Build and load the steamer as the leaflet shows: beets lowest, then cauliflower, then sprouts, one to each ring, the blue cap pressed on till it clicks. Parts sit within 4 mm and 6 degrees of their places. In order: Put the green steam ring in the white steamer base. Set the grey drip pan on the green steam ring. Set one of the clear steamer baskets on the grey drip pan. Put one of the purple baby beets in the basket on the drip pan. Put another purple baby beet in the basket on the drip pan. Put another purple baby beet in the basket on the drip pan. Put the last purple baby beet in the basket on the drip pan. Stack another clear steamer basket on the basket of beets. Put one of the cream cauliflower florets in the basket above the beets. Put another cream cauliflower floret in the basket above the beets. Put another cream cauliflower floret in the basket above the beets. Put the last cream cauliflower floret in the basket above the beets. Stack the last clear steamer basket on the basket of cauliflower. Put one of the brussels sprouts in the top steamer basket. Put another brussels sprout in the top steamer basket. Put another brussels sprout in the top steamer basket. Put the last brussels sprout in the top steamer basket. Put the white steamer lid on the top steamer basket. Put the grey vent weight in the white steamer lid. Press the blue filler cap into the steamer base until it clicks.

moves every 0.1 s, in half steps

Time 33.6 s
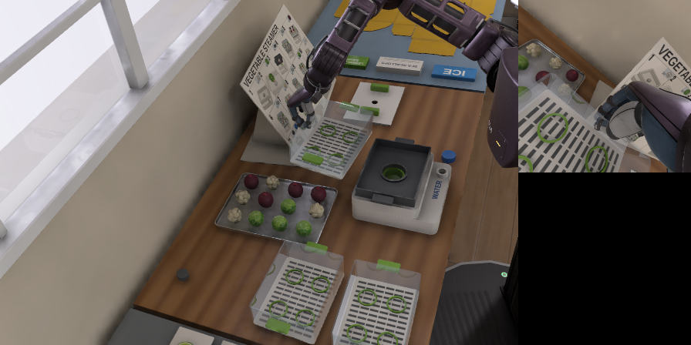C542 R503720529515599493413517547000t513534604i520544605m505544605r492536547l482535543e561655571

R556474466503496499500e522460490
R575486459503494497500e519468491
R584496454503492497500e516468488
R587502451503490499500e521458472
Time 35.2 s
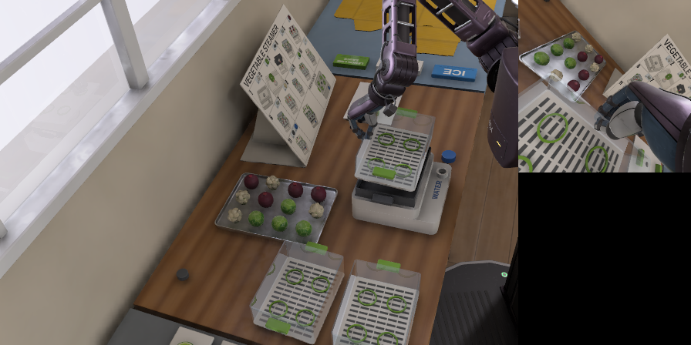C542 R538719511516599499408515537000t513534604i520544605m505544605r492536547l482535543e568640560

R501526498
R502518496
R503508493
R505504489
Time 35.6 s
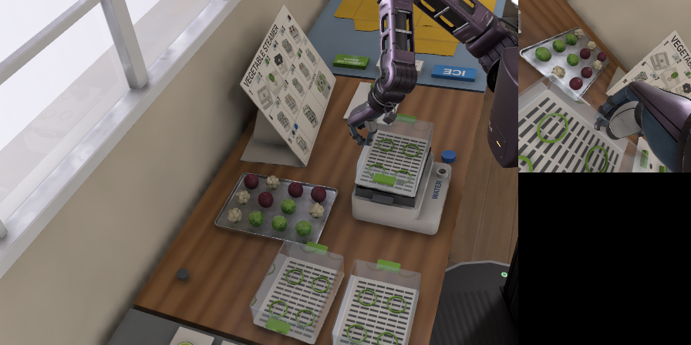C542 R538723510516599500408515537000t513534604i520544605m505544605r492536547l482535543e566642559

R503506493496500498500
R500512500493500495500
R498516505490500493500
R498516505490498493500
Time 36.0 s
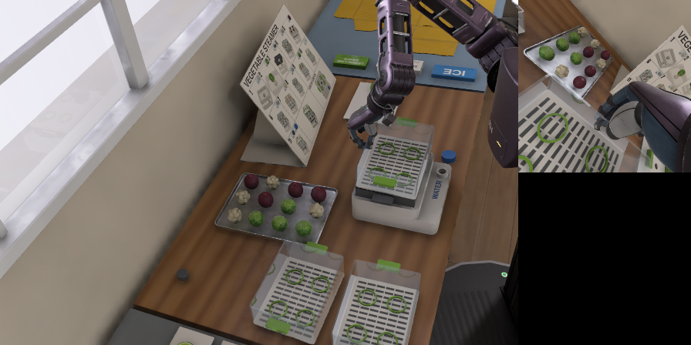C542 R537726510519598496409519536000t513534604i520544605m505544605r492536547l482535543e564644561

R499510502
R500504500
hold
hold
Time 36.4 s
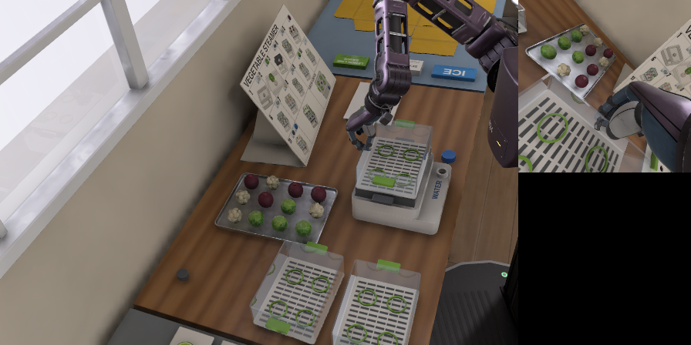C542 R537727510520598493409521535000t513533604i520544605m505544605r492536547l482535543e564645562

R501500498500500500500t501518492i498492496m499492496
R501498498t499500500i500499500m500499500
Rt500498500i500502500m500502500
R503492499t500496500i500504500m501505500
R502472496t500491500i500511500m500512500r500500501l500500501
R497448497499496502500t500477499i500523500m500521500r500497503l501498502
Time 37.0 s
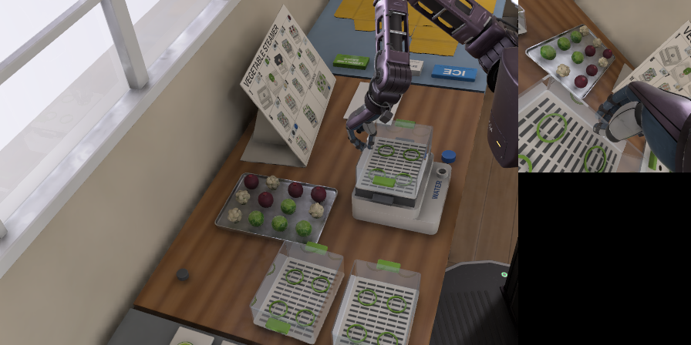C542 R537725510520598494409521535008t512529604i520548605m505549605r492536547l482535543e565644563

R485434495498484504500t500481500i500520500m500519500r500498505l500498504
R470436493496470505500t500488500i500513500r500499503l500499503e523490527
R458474490495458507500r500500502l500500502e503512528
R450520489492452508500r500500502l500501503e483536528
